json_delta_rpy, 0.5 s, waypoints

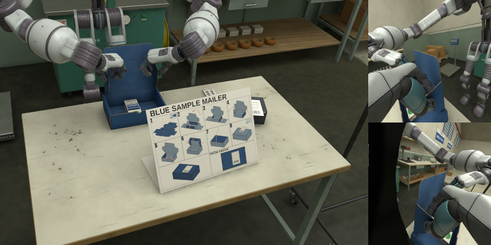R 661 -94 189, -37 -1 -93, -34 93 12, 21, tips 22 40 152, 29 80 154, 6 82 154. L 661 103 189, -38 1 -93, 34 93 -13, 20, tips 22 -40 152, 30 -79 153, 6 -82 154. Base. Camera 1964 -326 1019, -71 32 -62, 35 93 8

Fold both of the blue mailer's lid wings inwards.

{"right": {"position": {"x": 0.0, "y": -52.7, "z": 51.6}, "rotation": {"roll": -4.5, "pitch": 0.0, "yaw": -32.5}, "grip": 0.32, "thumb": {"thumb_x": -0.6, "thumb_y": -11.3, "thumb_z": 1.7}, "index": {"index_x": 0.7, "index_y": 7.3, "index_z": 1.1}, "middle": {"middle_x": 0.0, "middle_y": 4.9, "middle_z": 1.1}}, "left": {"position": {"x": 0.9, "y": 52.3, "z": 52.5}, "rotation": {"roll": 4.7, "pitch": 0.1, "yaw": 32.0}, "grip": 0.32, "thumb": {"thumb_x": -0.6, "thumb_y": 11.3, "thumb_z": 1.2}, "index": {"index_x": 0.5, "index_y": -9.1, "index_z": 1.1}, "middle": {"middle_x": 0.0, "middle_y": -5.3, "middle_z": 1.5}}, "base": {"forward": -0.1, "left": 0.0, "turn_left": 0.0}}
